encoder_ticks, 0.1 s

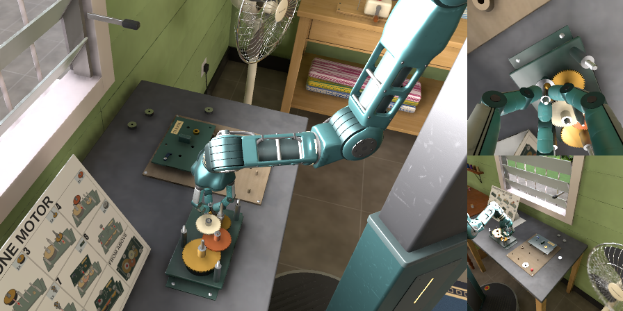R joints -81 4 91 -39 -91 -94, 198 334 71, -1 1 -100, -99 11 2, 11, tips 0 -14 152, 12 7 152, -12 7 152. Torso joints 811. Base. Camera -409 617 892, 63 -34 -70, -40 -91 9
1128,2095,3081,1606,1016,976,11,0,-14,152,12,7,152,-12,7,152,811,0,0,2048

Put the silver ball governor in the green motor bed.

1128,2095,3080,1605,1016,976,15,0,-16,152,14,8,152,-13,8,152,811,0,0,2048
